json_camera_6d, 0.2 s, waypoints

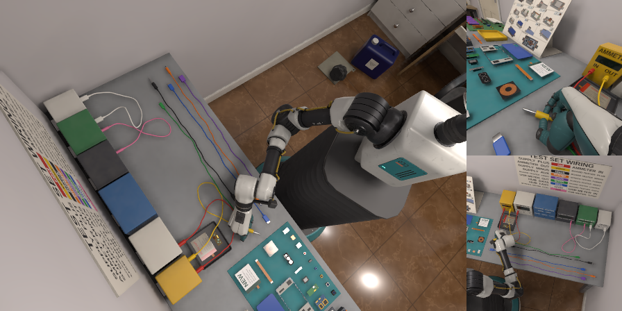R 56 286 1118, 21 45 87, -40 85 -34, 0, tips 18 35 105, 19 57 107, 6 43 66, -9 40 59, -21 40 54. Base. Camera 1118, 18 -29 -94
{"arm": {"position": [0.056, 0.286, 1.118], "rotation": [0.891, 0.274, -0.363, -0.401, 0.849, -0.345], "gripper": 0.000, "thumb": [0.018, 0.035, 0.105], "index": [0.019, 0.057, 0.107], "middle": [0.006, 0.043, 0.066], "ring": [-0.009, 0.040, 0.059], "little": [-0.021, 0.040, 0.054]}, "base": [0.000, 0.000, 0.000]}

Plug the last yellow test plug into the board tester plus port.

{"arm": {"position": [0.065, 0.274, 1.098], "rotation": [0.870, 0.313, -0.380, -0.448, 0.825, -0.346], "gripper": 0.000, "thumb": [0.020, 0.051, 0.096], "index": [0.023, 0.040, 0.097], "middle": [0.006, 0.043, 0.063], "ring": [-0.009, 0.041, 0.057], "little": [-0.021, 0.041, 0.052]}, "base": [0.000, 0.000, 0.000]}
